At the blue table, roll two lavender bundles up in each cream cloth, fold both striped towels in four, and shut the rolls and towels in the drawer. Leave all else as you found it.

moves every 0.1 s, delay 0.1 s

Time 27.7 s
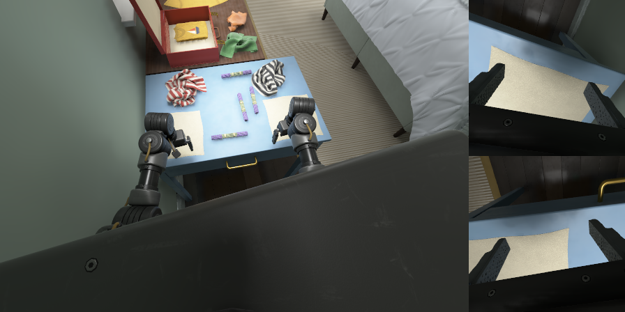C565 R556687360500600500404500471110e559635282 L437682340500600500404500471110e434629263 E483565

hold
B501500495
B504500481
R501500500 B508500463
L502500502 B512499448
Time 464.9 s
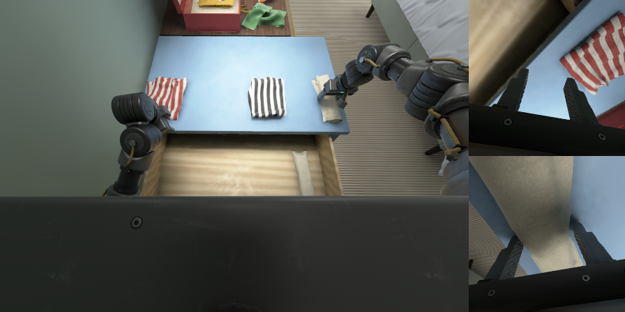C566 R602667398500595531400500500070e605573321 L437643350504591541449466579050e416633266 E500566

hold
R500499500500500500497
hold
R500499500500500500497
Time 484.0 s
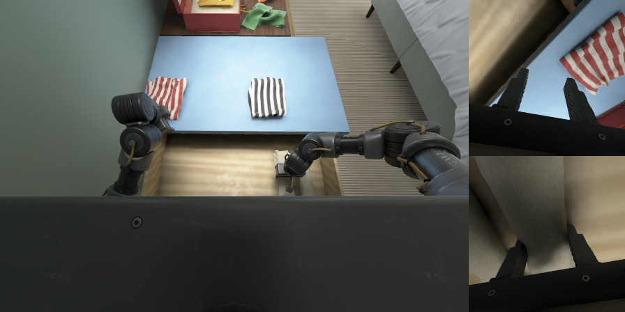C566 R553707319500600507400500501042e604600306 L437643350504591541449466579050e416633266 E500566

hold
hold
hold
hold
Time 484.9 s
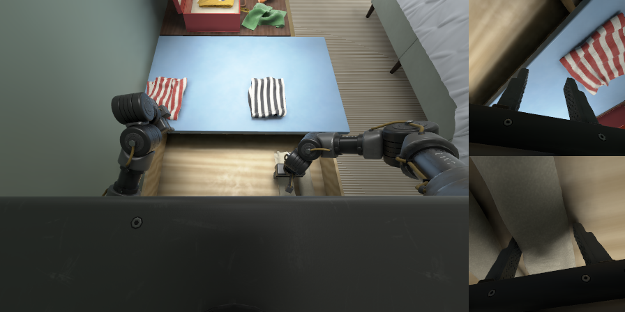C566 R553707319500600507400500501069e603600306 L437643350504591541449466579050e416633266 E500566

R500482500
R499477500e507487506
R499477500e506487507
R499477500e505488506
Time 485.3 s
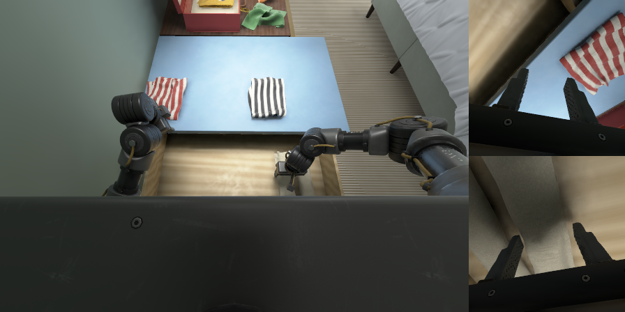C566 R553700319500600507400500500069e605597307 L437643350504591541449466579050e416634266 E500566

R499479500500500500500e505489505
R499486500
hold
hold
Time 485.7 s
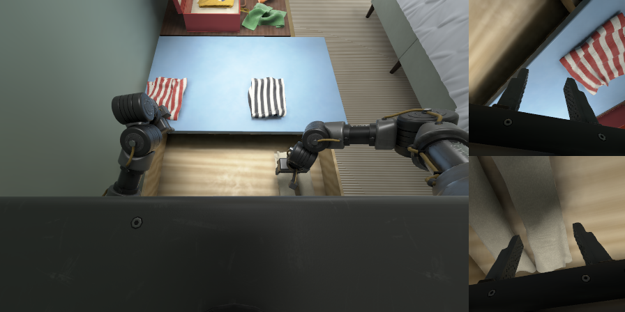C566 R553693319500600507400500501069e607593309 L437643350504591541449466579050e416633266 E500566

hold
R498484504500494500500
R496468508500487499500
R495459511500484499500
R494460510500483499500
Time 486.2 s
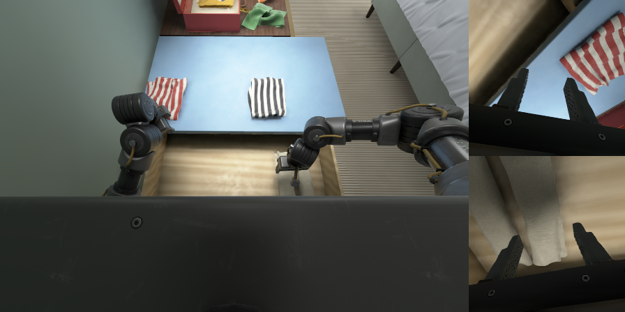C566 R552687321500600507400500492069e607589311 L437643350504591541449466579050e416634266 E500566

R494462511500484499500e495473518
R494465512500484498500
R494471514499483498500
R493477516499483498500
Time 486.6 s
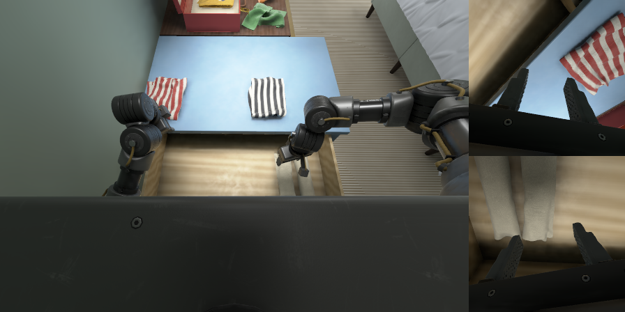C566 R550670326500600507406503466069e605576320 L437643350504591541449466579050e416633266 E500566

R493481517500483499500
R493484517500483499500e491479512
R493485518500483499500e488475514
R492485519500483499500e488476513
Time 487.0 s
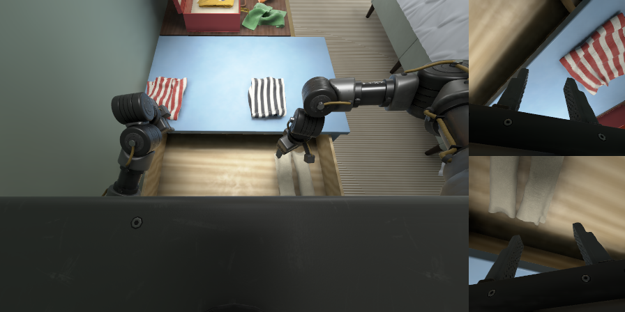C566 R547663332500600507415504447069e603571323 L437643350504591541449466579050e416633266 E500566

R492486519500483499500
R492485519500483499500
R494487520500483498500
R493488521500483499500
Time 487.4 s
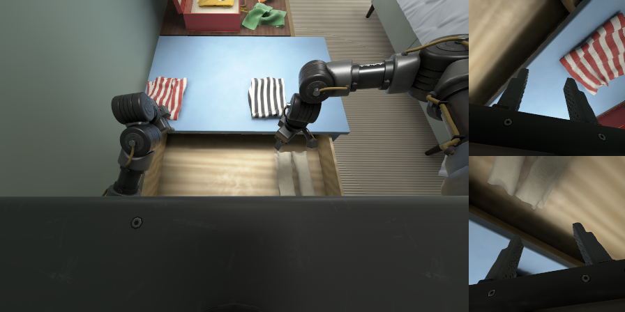C566 R544656341500600507433505426069e598562328 L437643350504591541449466579050e416633266 E500566

R492492525500483499500
R493495528500483499500
R493498530500483499500
R493499532500483499500
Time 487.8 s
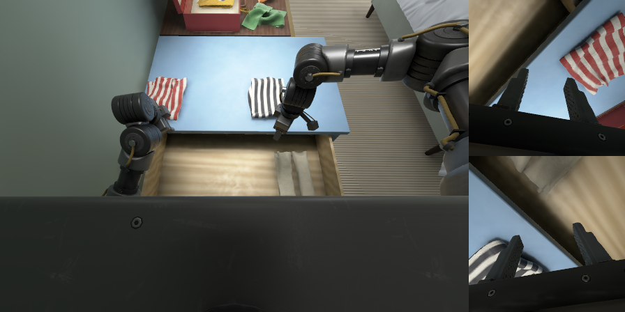C566 R541653350500600507450506414069e594559330 L437643350504591541449466579050e416633266 E500566

R492500533500483499500
R493499533500483499503
R493500533500483499500e476492507
R493500533500483499500
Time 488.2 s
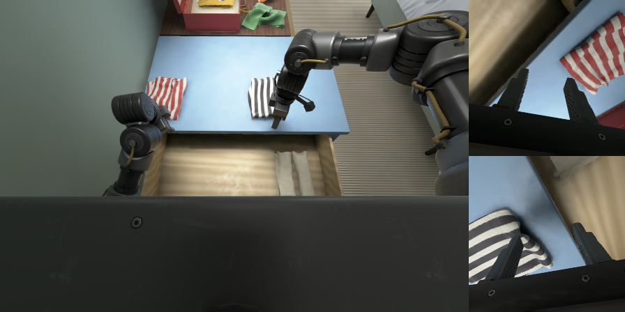C566 R538653365500600506475505403069e583556333 L437643350504591541449466579050e416633266 E500566

R493500533500483499500
R493499531500484499500
R495499520500490499500
hold
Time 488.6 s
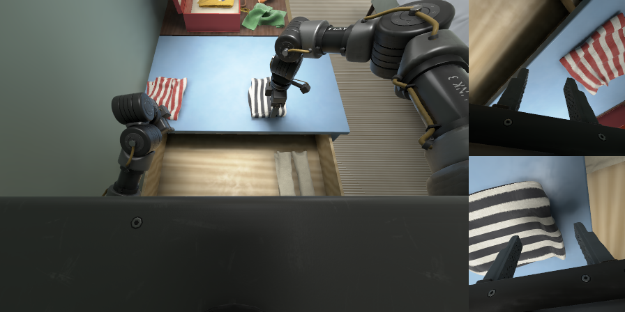C566 R535653378500600505498505400072e572555336 L437643350504591541449466579050e416633266 E500566

hold
R501500499501500500500
hold
hold
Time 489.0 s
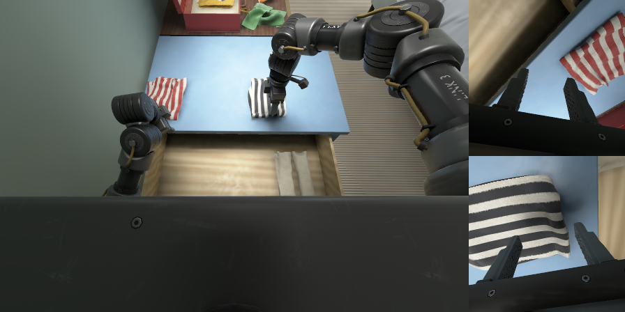C566 R535653378500600505499505400072e572555336 L437643350504591541449466579050e416633266 E500566

R499509500
R499517500500500500497
R499522499
R500520500
